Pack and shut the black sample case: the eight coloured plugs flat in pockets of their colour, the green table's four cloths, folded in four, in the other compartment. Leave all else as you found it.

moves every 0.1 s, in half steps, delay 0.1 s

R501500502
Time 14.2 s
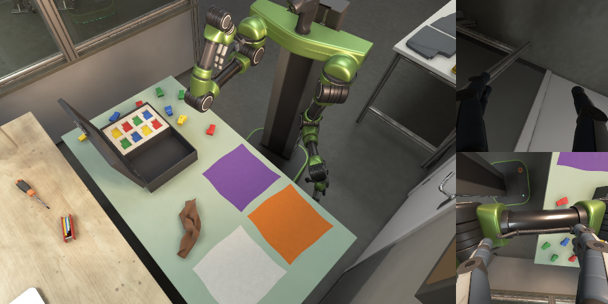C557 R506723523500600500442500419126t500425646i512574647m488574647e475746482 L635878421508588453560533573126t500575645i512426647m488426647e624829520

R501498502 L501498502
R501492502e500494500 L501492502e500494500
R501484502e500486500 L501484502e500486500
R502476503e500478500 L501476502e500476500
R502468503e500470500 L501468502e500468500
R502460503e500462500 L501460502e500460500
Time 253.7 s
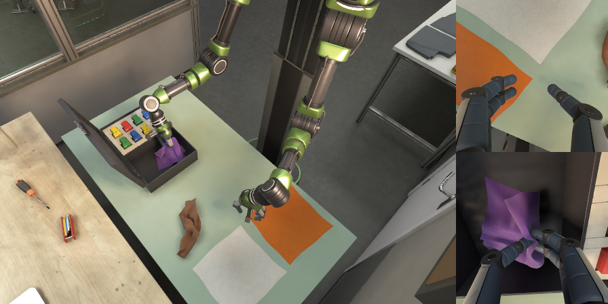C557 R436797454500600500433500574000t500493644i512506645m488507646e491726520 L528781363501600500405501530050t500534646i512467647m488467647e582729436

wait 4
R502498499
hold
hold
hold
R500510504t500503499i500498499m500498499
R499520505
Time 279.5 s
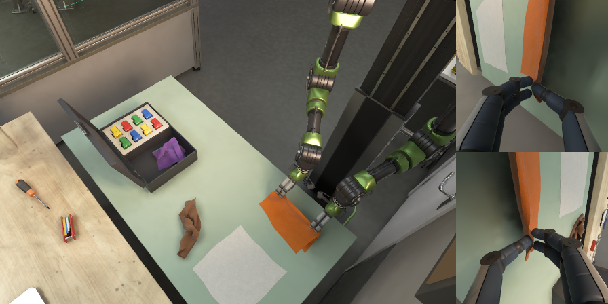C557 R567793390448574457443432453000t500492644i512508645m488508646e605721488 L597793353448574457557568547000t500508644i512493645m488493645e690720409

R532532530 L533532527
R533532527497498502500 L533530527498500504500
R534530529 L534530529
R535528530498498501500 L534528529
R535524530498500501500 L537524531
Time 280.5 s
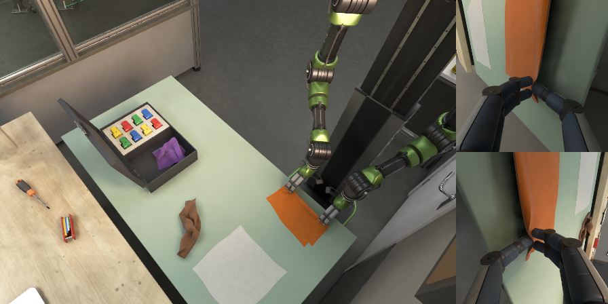C557 R580803401446571455445429455000t500492644i512508645m488507646e605720498 L610803364446571455555570545000t500508644i512493645m488493645e703717413

hold
R501500502
hold
hold
R500498500t500501500i500499500m500499500 L500496500498500501500m500501500
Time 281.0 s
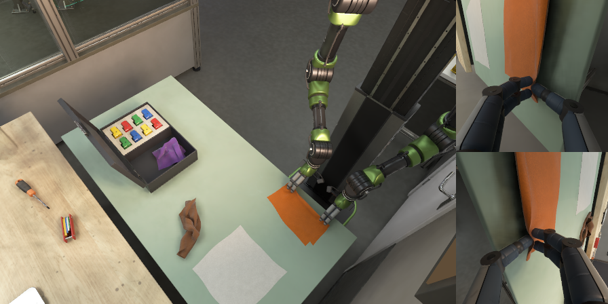C557 R581804402446571455445429455000t500492644i512508645m488508646e604720499 L611804365446571455555570545000t500508644i512493645m488493645e704717414

R499494498t500497501i500502501m500502500 L497494499t500502501i500498501m500497501
R495492496t500491501i500507501m500508500 L496492498t500508501i500492501m500491501
R495492496t500490502i500509501m500509501 L496492498t500510501i500491501m500490501
R500494500t500493501 L500494500
R509496506 L506496506
R515496514 L515498514i500498500
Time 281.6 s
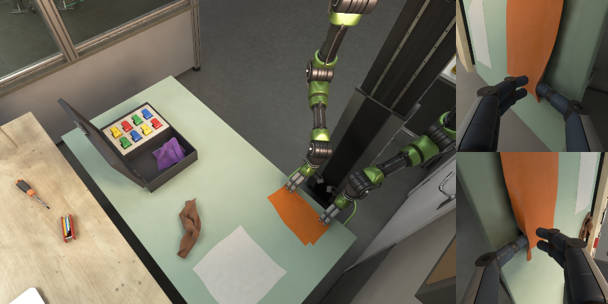C557 R580803401446571455445429455015t500483646i512516647m488515647e605720499 L610803364445571455555571545015t500517645i512485646m488485647e704717414

R524496521m500501500 L524496521
R528490523 L529490525
R529486525 L529486525
L519486516
R511492510 L511492510
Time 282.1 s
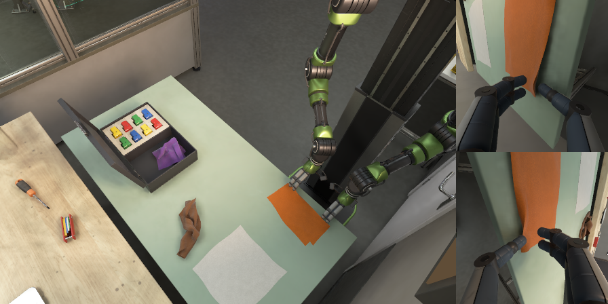C557 R584801405446571455445429455018t500482646i512517647m488517647e603719502 L615801368445571455555571545018t500518645i512483647m488483647e709715415

hold
hold
hold
hold
hold
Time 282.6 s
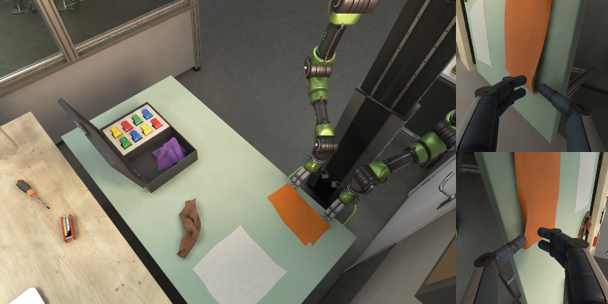C557 R586800406446571455445429455018t500482646i512517647m488517647e603719504 L616800369445571455555571545018t500518645i512483647m488483647e711715415

R500486496502496503500 L512488504
R499470487505488504500 L524476509499498498500
R499458471510478508500 L538460512
R498458459515468510500 L548448513499496498500
R499466452518462510500 L555446509499496498500
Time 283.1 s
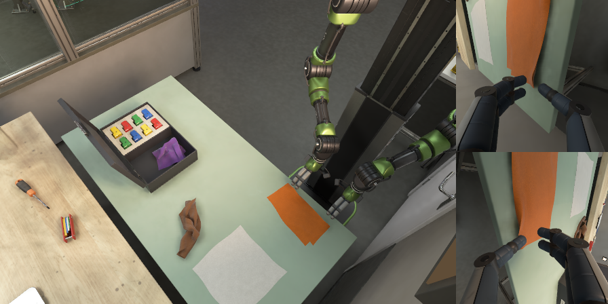C557 R585796403447571453451430449018t500482646i512517647m488517647e603719503 L620797370446571454555570545018t500518645i512483647m488483647e714713416

R499474449521458511500 L553448503499496498500
R499484449521458511500 L551454499
R501490451522458510500t500496500i500503500m500504500 L549456496501498497500t500504500i500495500m500495500
R500496453521458508500t500489500i500511500m500511500 L549460492503498498500t500511500i500489500m500489500
R501500455523458507500i500510500 L549462489503496498500
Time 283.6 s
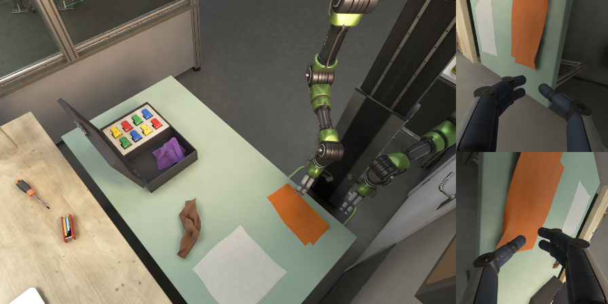C557 R585792393457575449474436428022t500480646i512519647m488519647e604721493 L630787370448572453555570546023t500521645i512481647m488481647e723708423

R500504458525458506500 L550466486503496498500
R498506459524460504500 L549468484503498498500
R499506463525460503500 L548472483503498498500
R498506466525460503500 L542474481503498498500
R499506468527460502500 L529482487
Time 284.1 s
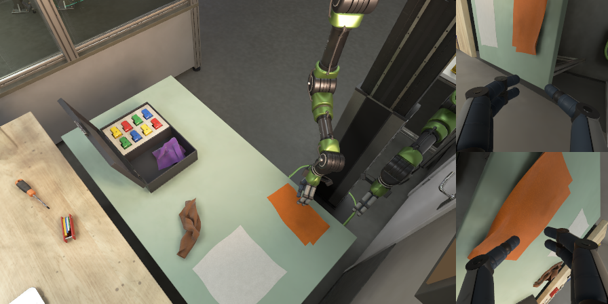C557 R586793384468582451499449414039t500471646i512528647m488528647e604721481 L640780367450574455555567549040t500529645i512472647m488472647e720704438

R497506469529460501500
R499506471529462501500
R498506473529462499500
R497508476529464499500
R497508479530464496500
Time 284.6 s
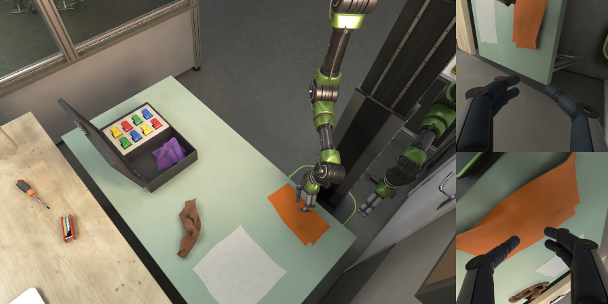C557 R585795378480590461524466409040t500471646i512528647m488528647e603720469 L643778366451574455555567550040t500529645i512472647m488472647e716703445

R494508483530464496500
R494508487532464495500
R494508490534464494500
R494508490534466494500
R492508491533466492500
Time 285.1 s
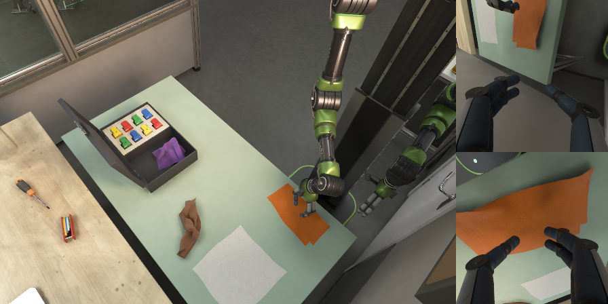C557 R585797375492597479546485413040t500471646i512528647m488528647e602717456 L643778366451574455555567550040t500529645i512472647m488472647e716703445

R492508495533468492500
R492506498530474491500
R495504499524480493500
R496502500514488496500
R499500503
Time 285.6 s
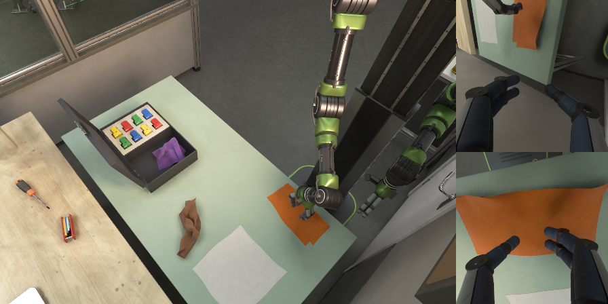C557 R583799374500600499562499422040t500471646i512528647m488528647e601711442 L643779366451574455555567550040t500529645i512472647m488472647e716703444

hold
hold
hold
hold
R506512506500504500500
R511526510500506500500
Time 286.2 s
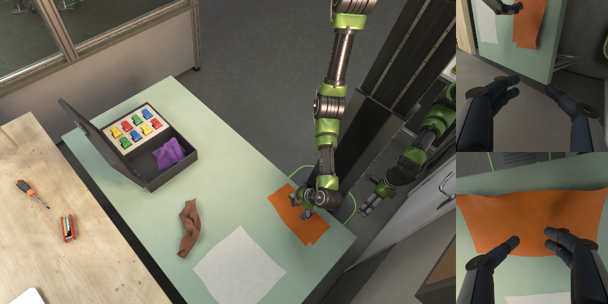C557 R583799374500600500563500423040t500471646i512528647m488528647e601710440 L643779366451574455555567550040t500529645i512472647m488472647e716703444

R511532510500506500500
R509530506
R504522502
R501516502
R499512503
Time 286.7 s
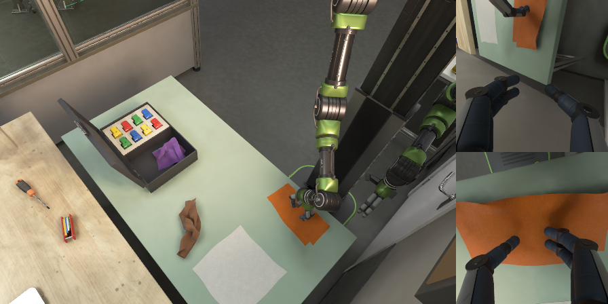C557 R585804375500600500561500421040t500471646i512528647m488528647e601709438 L643779366451574455555567550040t500529645i512472647m488472647e716703444

R499510503
hold
hold
hold
hold
Rt500503500i500498500m500498500
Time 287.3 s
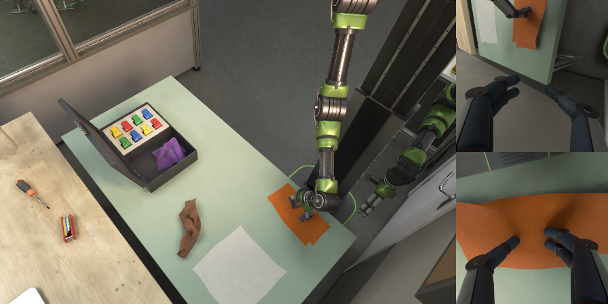C557 R585806375500600500561500421039t500471646i512527647m488528647e601709437 L643779366451574455555567550040t500529645i512472647m488472647e716703444

Rt500506498i500496499m500496499
Rt500508498i500494499m500494499 L501498502
hold
Rt500504499i500496499m500496499
Rt500503500i500496500m500496500
Rt500499502i500499501m500499501
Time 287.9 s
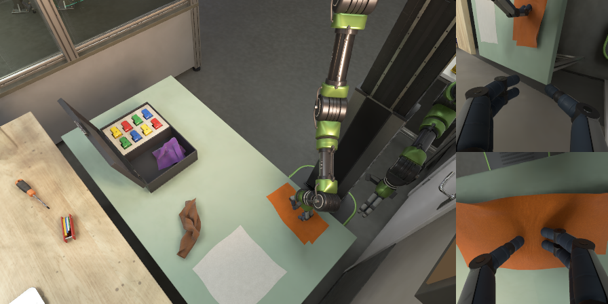C557 R585806375500600500561500421026t500479644i512522646m488522646e601709437 L643778366451574455555567550040t500529645i512472647m488472647e716703445

Rt500499501i500501501m500501501
Rt500503500i500497500m500497500
Rt500505498i500496499m500496499
Rt500505499
R501498502t500504499i500497499m500497499
hold
